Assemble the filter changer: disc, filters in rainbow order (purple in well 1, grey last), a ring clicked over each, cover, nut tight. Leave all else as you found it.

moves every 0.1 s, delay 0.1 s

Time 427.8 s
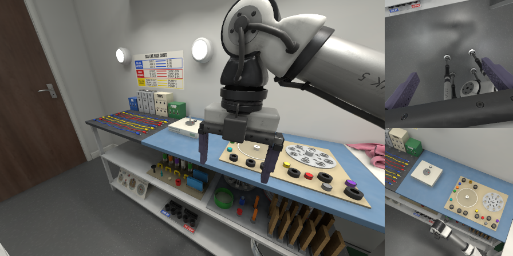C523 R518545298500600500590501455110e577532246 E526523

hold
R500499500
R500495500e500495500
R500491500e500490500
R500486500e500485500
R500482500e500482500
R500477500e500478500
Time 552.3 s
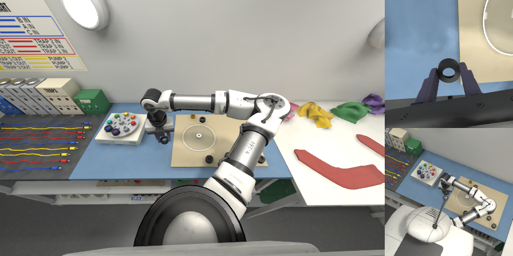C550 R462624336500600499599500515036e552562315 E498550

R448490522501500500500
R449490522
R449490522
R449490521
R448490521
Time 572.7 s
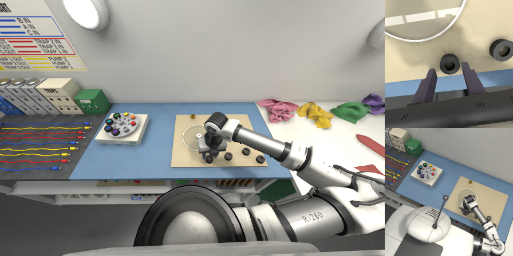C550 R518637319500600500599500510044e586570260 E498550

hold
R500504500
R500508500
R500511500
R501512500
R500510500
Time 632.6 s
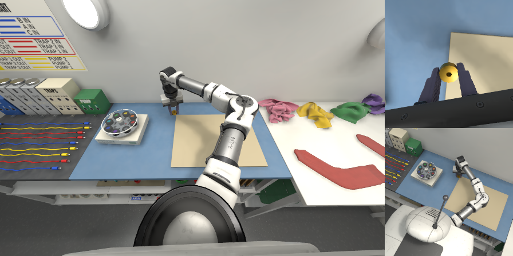C550 R468629385500600500595500532029e537570326 E498550

R444486486500494500500
R444486486500494500500
R444485486500494500500
R444485486500493501500
R444486486500493501500
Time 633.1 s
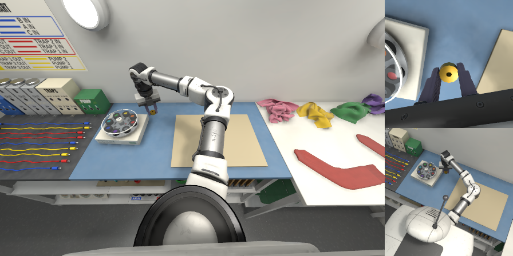C550 R440621378500600500590500543029e517566332 E498550

R444486486500493500500
R443486486500494500500
R444487487500494500500
R450492488500494500500
R458498489501495500500
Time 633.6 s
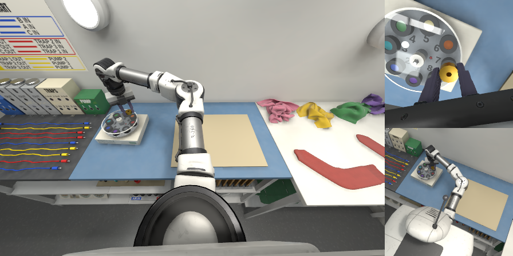C550 R411614371500600500585500553029e493562334 E498550

R472505493501497501500
R485508496500498501500
R495507499
hold
hold
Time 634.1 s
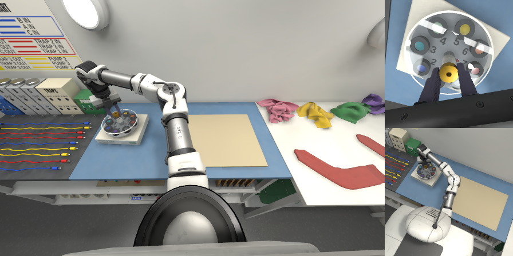C550 R398616368500600500582500558029e482563333 E498550

hold
R501501500
R501503501
R501505501
R501506500
R500506500
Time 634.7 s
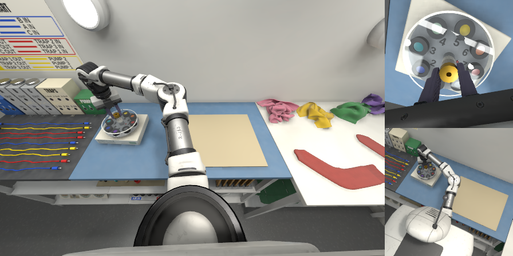C550 R398617368500600500582500558029e482564333 E498550

R500506500
R500506500
R500506500
R500506500
R500500500
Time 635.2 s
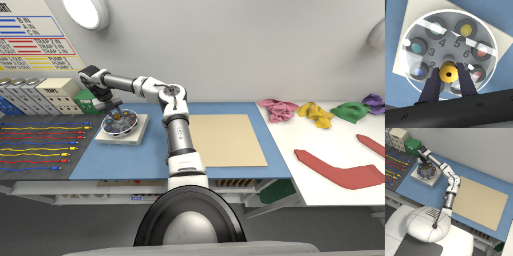C550 R398620368500600500582500558029e482565333 E498550

hold
hold
hold
hold
hold
R500500500500522500500
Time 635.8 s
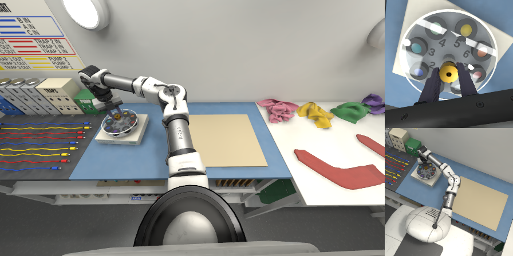C550 R398620368500600500582500558029e482565333 E498550

R500500501501545500500
R500500501501557500500
R500500501501558500500
R500500500501558500500
R500500500501558500500
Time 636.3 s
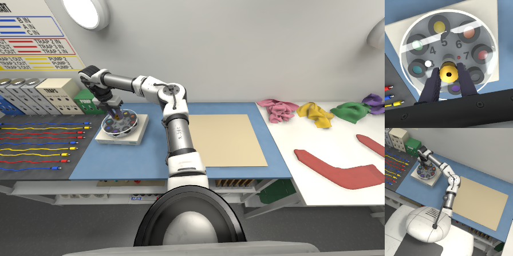C550 R398620368500600500598500482029e482565333 E498550

R500500501501557499500
R500500501501557499500
R500500501501558499500
R500500501501558500500
R500500501501558500500
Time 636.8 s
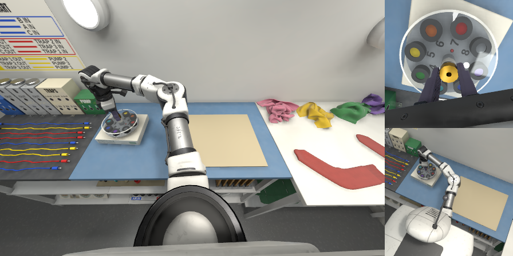C550 R398620368500600500538500407029e482563333 E498550

R500500501501558499500
R500500501501558499500
R500500501501558499500
R500500501501558500500
R500500501501558500500
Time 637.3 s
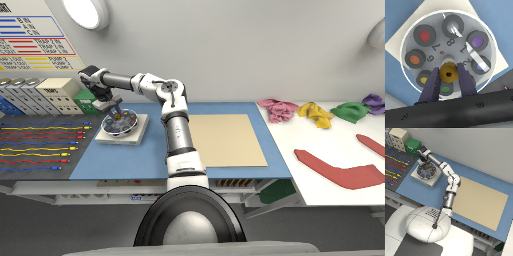C550 R398620368500600499442499418029e482561333 E498550

R500500501501558499500
R500500501501558499500
R500501501501558499500
R501501501501558499500
R501501501501558499500
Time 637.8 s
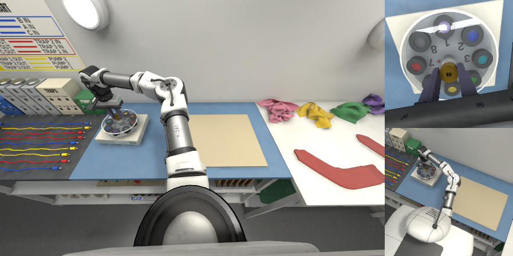C550 R398620368499600499400499505029e482559333 E498550

R501501501501558499500
R501501501501558499500
R501501501501558499500
R501501501501558499500
R501501501500554499510
